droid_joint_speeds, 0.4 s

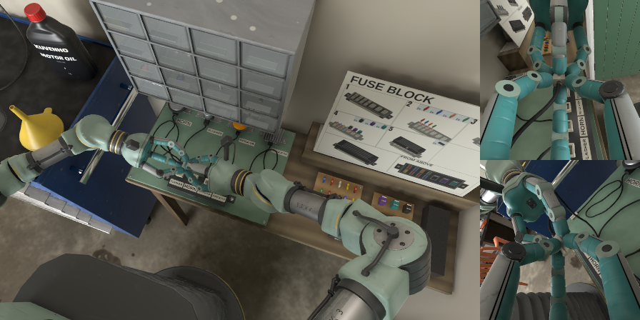R joints 83 32 -122 101 -142 -15 24, 472 37 963, 10 91 -40, 23 -42 -88, 7, tips 0 -7 143, 13 6 146, -13 4 145. L joints 33 40 -49 91 -73 60 -172, 474 64 953, 6 -97 -25, -96 -13 25, 9, tips 0 15 146, 16 -9 146, -3 -2 145. Torso joints 452. Base. Camera 232 -192 1721, 37 14 -92, 34 -94 -1

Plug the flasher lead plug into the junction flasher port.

[0.00, 0.00, 0.00, 0.00, 0.00, 0.00, 0.00, 0.90, 0.000, -0.019, 0.003, 0.027, 0.015, 0.007, -0.027, 0.011, 0.006, 0.00, 0.00, 0.00, 0.00, 0.00, 0.00, 0.00, 1.00, 0.000, -0.003, -0.001, 0.000, 0.000, 0.000, 0.000, 0.000, 0.000, 0.000, 0.000, 0.000, 0.000]
